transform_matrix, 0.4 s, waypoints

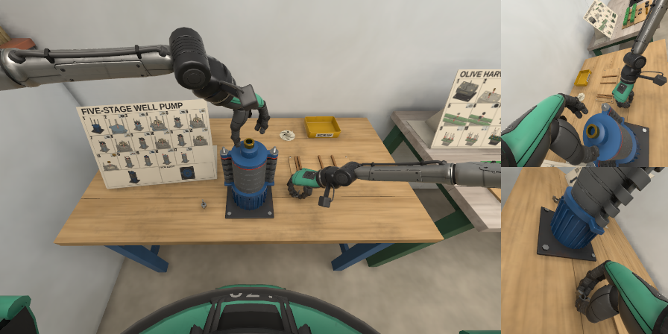R 452 -170 17, 1 0 -100, 57 82 0, 9, tips 15 33 124, 23 55 125, 7 58 126, -10 43 56, -22 42 51. L 448 3 311, -1 0 -100, -70 71 1, 61, tips 15 -9 125, 24 -85 126, 6 -84 125, -10 -40 66, -22 -39 59. Base. Head 0 49. Camera 98 0 622, 62 0 -78, 0 -100 0
right matrix: -0.819 0.574 0.009 0.452 0.574 0.819 -0.001 -0.170 -0.008 0.004 -1.000 0.017; gripper: 0.009; thumb: 0.015 0.033 0.124; index: 0.023 0.055 0.125; middle: 0.007 0.058 0.126; ring: -0.010 0.043 0.056; little: -0.022 0.042 0.051
left matrix: -0.710 -0.704 -0.013 0.448 -0.704 0.710 0.003 0.003 0.007 0.011 -1.000 0.311; gripper: 0.061; thumb: 0.015 -0.009 0.125; index: 0.024 -0.085 0.126; middle: 0.006 -0.084 0.125; ring: -0.010 -0.040 0.066; little: -0.022 -0.039 0.059
base: 0.000 0.000 0.000
head: 0.001 0.850

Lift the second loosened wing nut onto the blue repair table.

right matrix: -0.819 0.574 0.009 0.453 0.574 0.819 -0.001 -0.170 -0.008 0.004 -1.000 0.017; gripper: 0.011; thumb: 0.015 0.031 0.124; index: 0.023 0.056 0.125; middle: 0.006 0.060 0.126; ring: -0.010 0.042 0.056; little: -0.021 0.042 0.051
left middle: 0.006 -0.085 0.125; ring: -0.010 -0.040 0.065; little: -0.021 -0.039 0.059
